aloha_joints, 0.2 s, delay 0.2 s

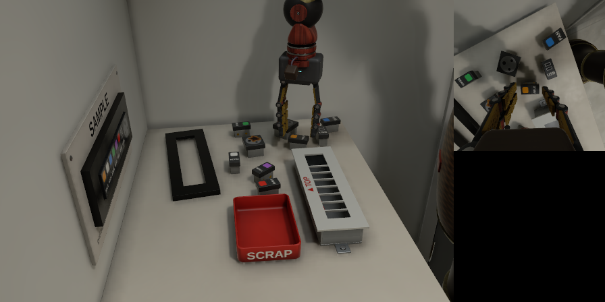R joints -1 21 31 105 1 23 89, 521 15 61, 1 1 -100, -100 -3 -1, 60. Torso joints 259. Camera 301 942 544, 35 -79 -50, -92 -38 -5
[-0.024, 0.372, 0.533, 1.831, 0.018, 0.394, 1.550, 0.45, 0.259]

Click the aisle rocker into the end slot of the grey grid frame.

[-0.028, 0.395, 0.547, 1.823, 0.019, 0.366, 1.552, 0.45, 0.259]
